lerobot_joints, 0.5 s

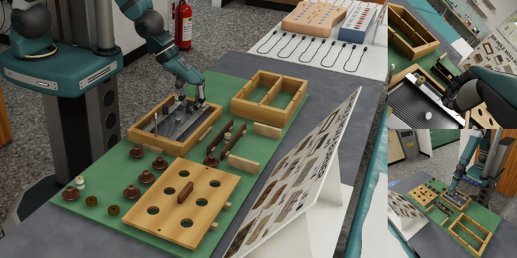R joints -90 20 120 3 0, 43 522 100, 0 0 -100, -1 100 0, 10, tips 15 33 124, 24 57 126, 7 58 125. Torso joints 529. Base. Camera 960 985 664, -76 -37 -53, -46 89 3
{"j1.pos": -90.3, "j2.pos": 20.3, "j3.pos": 120.0, "j4.pos": 2.8, "j5.pos": -0.2, "grip.pos": 10, "thumb_x.pos": 15.4, "thumb_y.pos": 32.7, "thumb_z.pos": 124.0, "index_x.pos": 24.1, "index_y.pos": 57.4, "index_z.pos": 125.8, "middle_x.pos": 6.7, "middle_y.pos": 57.8, "middle_z.pos": 125.3, "t1.pos": 528.8, "forward.pos": 0.0, "left.pos": 0.0, "turn_left.pos": 0.0}

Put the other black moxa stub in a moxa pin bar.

{"j1.pos": -90.6, "j2.pos": 20.4, "j3.pos": 120.1, "j4.pos": 2.5, "j5.pos": 1.2, "grip.pos": 0, "thumb_x.pos": 16.3, "thumb_y.pos": 38.9, "thumb_z.pos": 122.4, "index_x.pos": 23.1, "index_y.pos": 53.4, "index_z.pos": 124.6, "middle_x.pos": 6.5, "middle_y.pos": 55.2, "middle_z.pos": 124.2, "t1.pos": 528.8, "forward.pos": 0.2, "left.pos": 0.0, "turn_left.pos": 0.0}
